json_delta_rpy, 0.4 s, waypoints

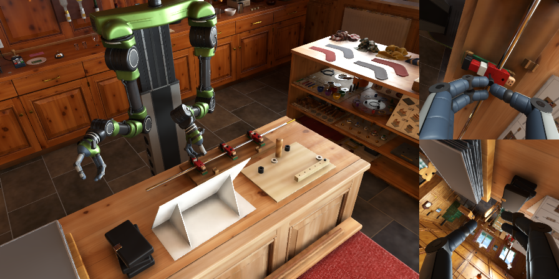R 434 -557 1146, 77 -32 -55, -9 80 -60, 41, tips 0 -30 145, 12 29 147, -12 29 147. L 381 -58 960, 5 -4 -100, 94 35 3, 1, tips 0 10 130, 12 -9 131, -12 -7 130. Base. Camera 1503 -664 1967, -69 43 -58, 56 83 -6

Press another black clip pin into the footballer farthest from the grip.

{"right": {"position": {"x": -0.1, "y": 0.0, "z": 0.1}, "rotation": {"roll": -0.1, "pitch": 0.0, "yaw": 0.0}, "thumb": {"thumb_x": 0.0, "thumb_y": -0.3, "thumb_z": 0.6}, "index": {"index_x": 0.0, "index_y": -0.2, "index_z": 0.5}, "middle": {"middle_x": 0.0, "middle_y": -0.2, "middle_z": 0.5}}, "left": {"position": {"x": -0.2, "y": -0.9, "z": -4.2}, "grip": 0.00, "thumb": {"thumb_x": 0.0, "thumb_y": -1.8, "thumb_z": -1.4}, "index": {"index_x": 0.0, "index_y": 3.6, "index_z": -1.1}, "middle": {"middle_x": 0.0, "middle_y": -0.1, "middle_z": -0.1}}, "base": {"forward": 0.0, "left": -0.2, "turn_left": 0.0}}
